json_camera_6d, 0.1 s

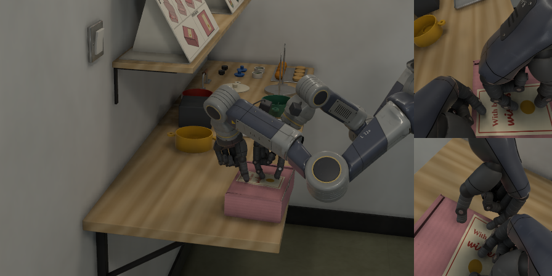R 160 91 1767, 4 100 9, -96 1 29, 11, tips 15 28 125, 15 65 126, 6 43 74, -10 40 66, -21 39 60. L 95 91 1754, 27 94 19, 10 17 -98, 23, tips 15 -20 124, 15 -74 126, 7 -43 74, -10 -40 66, -22 -39 60. Base. Camera 799, 2 -93 -36
{"right": {"position": [0.160, 0.091, 1.767], "rotation": [-0.290, 0.099, -0.952, -0.956, 0.009, 0.292], "gripper": 0.011, "thumb": [0.015, 0.028, 0.125], "index": [0.015, 0.065, 0.126], "middle": [0.006, 0.043, 0.074], "ring": [-0.010, 0.040, 0.066], "little": [-0.021, 0.039, 0.060]}, "left": {"position": [0.095, 0.091, 1.754], "rotation": [0.958, -0.283, 0.045, 0.098, 0.174, -0.980], "gripper": 0.023, "thumb": [0.015, -0.020, 0.124], "index": [0.015, -0.074, 0.126], "middle": [0.007, -0.043, 0.074], "ring": [-0.010, -0.040, 0.066], "little": [-0.022, -0.039, 0.060]}, "base": [0.000, 0.000, 0.000]}

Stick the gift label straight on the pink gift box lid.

{"right": {"position": [0.173, 0.097, 1.764], "rotation": [-0.291, 0.102, -0.951, -0.956, 0.011, 0.293], "gripper": 0.011, "thumb": [0.015, 0.028, 0.125], "index": [0.015, 0.065, 0.126], "middle": [0.006, 0.044, 0.073], "ring": [-0.010, 0.040, 0.066], "little": [-0.021, 0.039, 0.060]}, "left": {"position": [0.093, 0.097, 1.755], "rotation": [0.957, -0.285, 0.056, 0.105, 0.160, -0.982], "gripper": 0.028, "thumb": [0.015, -0.019, 0.124], "index": [0.012, -0.081, 0.126], "middle": [0.007, -0.043, 0.074], "ring": [-0.010, -0.040, 0.066], "little": [-0.021, -0.039, 0.059]}, "base": [0.000, 0.000, 0.000]}
